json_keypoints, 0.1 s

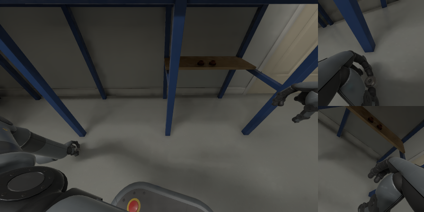R 500 -339 514, 0 0 -100, 99 17 0, 62, tips 17 7 124, 27 86 125, 6 86 125, -13 40 67. L 319 667 28, 15 -18 -97, -65 -76 4, 12, tips 17 -26 108, 26 -65 110, 6 -45 63, -14 -42 56. Base. Head 15 42. Camera 131 22 769, 72 19 -67, 26 -97 0
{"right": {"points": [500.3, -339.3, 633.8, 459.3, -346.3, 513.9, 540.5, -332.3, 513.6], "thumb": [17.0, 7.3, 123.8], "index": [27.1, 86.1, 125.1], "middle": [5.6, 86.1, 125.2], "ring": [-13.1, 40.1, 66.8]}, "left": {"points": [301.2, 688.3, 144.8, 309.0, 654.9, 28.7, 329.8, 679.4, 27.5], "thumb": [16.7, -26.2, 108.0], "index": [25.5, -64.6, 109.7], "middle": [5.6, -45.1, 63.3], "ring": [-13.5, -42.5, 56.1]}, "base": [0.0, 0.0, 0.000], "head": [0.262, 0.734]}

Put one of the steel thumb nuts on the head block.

{"right": {"points": [500.4, -339.3, 633.7, 459.3, -346.2, 513.9, 540.6, -332.2, 513.6], "thumb": [16.9, 7.4, 123.8], "index": [27.2, 86.5, 125.0], "middle": [5.6, 86.3, 125.2], "ring": [-13.1, 40.1, 66.9]}, "left": {"points": [298.3, 687.6, 170.6, 310.0, 658.8, 54.3, 323.0, 674.0, 53.5], "thumb": [18.0, -31.1, 106.0], "index": [24.5, -57.8, 106.6], "middle": [5.6, -45.1, 63.2], "ring": [-13.4, -42.3, 56.4]}}
